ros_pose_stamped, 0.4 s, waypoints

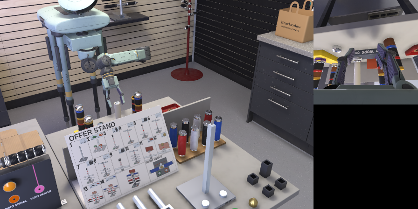R 659 -17 74, 62 -3 -78, 12 99 5, 61. Base. Camera 2045 -603 918, -74 45 -50, 53 85 -1
pose: {position: {x: 0.6591, y: -0.0173, z: 0.0735}, orientation: {x: 0.065, y: 0.942, z: 0.006, w: 0.330}}
gripper: {position: 0.0611}
base: {forward: 0.0000, left: 0.0000, turn_left: 0.000}

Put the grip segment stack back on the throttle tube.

pose: {position: {x: 0.6489, y: 0.0626, z: 0.0590}, orientation: {x: 0.115, y: 0.939, z: -0.022, w: 0.323}}
base: {forward: 0.0000, left: 0.0001, turn_left: 0.000}
